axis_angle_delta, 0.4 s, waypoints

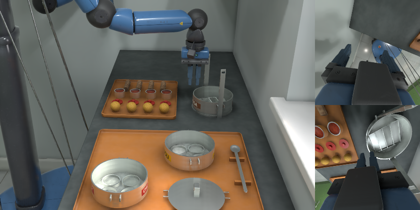R 578 -211 935, 0 -1 -100, 98 -18 0, 16. L 303 356 1072, 15 9 -99, 1 -100 -9, 94. Base. Camera 275 -1475 1494, 12 88 -45, 99 -13 0

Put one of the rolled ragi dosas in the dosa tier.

right position: -1.6 3.7 1.2; rotation: -0.02 0.02 -1.00 17.5; gripper: 7.3
left position: 0.0 0.0 0.0
base: 0.0 0.0 0.0
